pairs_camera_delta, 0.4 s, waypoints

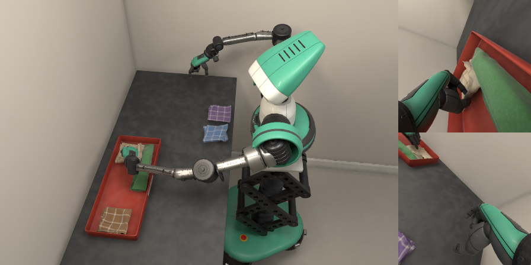R -5 -317 1935, 0 68 73, -100 4 -4, 47, tips 15 4 124, 15 89 125, 6 43 74, -10 40 66, -21 39 59. L -352 137 1712, -47 39 79, -12 86 -50, 0, tips 15 -36 124, 16 -57 125, 7 -44 69, -10 -41 62, -21 -39 57. Base. Camera 2229, 0 -68 -74

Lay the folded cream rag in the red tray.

R: position x=+0 y=+0 z=-1 grip=-1 thumb thumb_x=+0 thumb_y=+0 thumb_z=+0 index index_x=+0 index_y=+0 index_z=+0 middle middle_x=+0 middle_y=+0 middle_z=-1 ring ring_x=+0 ring_y=+0 ring_z=+0 little little_x=+0 little_y=+0 little_z=+0 | L: position x=-1 y=+5 z=-3 rotation rx=-3.6 ry=-0.3 rz=+0.3 grip=+10 thumb thumb_x=+0 thumb_y=+7 thumb_z=+0 index index_x=-1 index_y=-7 index_z=+0 middle middle_x=-1 middle_y=+1 middle_z=+4 ring ring_x=+0 ring_y=+0 ring_z=+3 little little_x=+0 little_y=+0 little_z=+3 | base forward=+0 left=+0 turn_left=+0.0
